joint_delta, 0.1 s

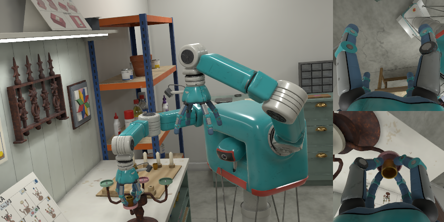R joints 93 17 -75 54 92 -91 16, 543 -24 180, -1 -2 -100, 77 64 -2, 31, tips 0 -22 123, 23 0 123, 0 23 123, -23 0 123. L joints 119 72 -72 92 -55 115 -34, 384 274 490, 0 0 -100, 0 -100 0, 126, tips 0 73 123, 73 0 123, 0 -73 123, -73 0 123. Torso joints 450. Base. Camera 891 1271 774, -37 -91 -20, -91 39 -9

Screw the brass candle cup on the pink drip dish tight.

R508501483499515510385480t500504499i493500498m500493498r507500498 L499500500501500499500500 B500500500
